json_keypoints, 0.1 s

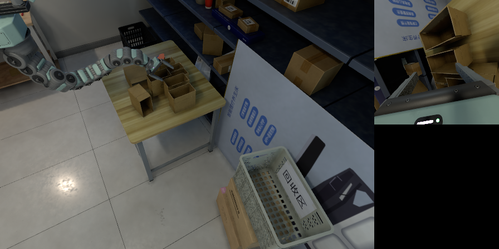R 843 62 1000, 69 6 -72, -72 -6 -70, 110. Base. Camera 631 -1156 2024, 17 58 -80, 96 -29 0
{"arm": {"points": [759.9, 55.2, 1086.4, 889.7, 65.7, 1045.5, 796.7, 58.1, 955.0]}, "base": [0.0, 0.0, 0.000]}

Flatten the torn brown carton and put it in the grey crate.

{"arm": {"points": [760.0, 54.8, 1086.4, 889.8, 65.4, 1045.6, 796.8, 57.8, 955.0]}, "base": [-39.7, 36.4, 0.028]}
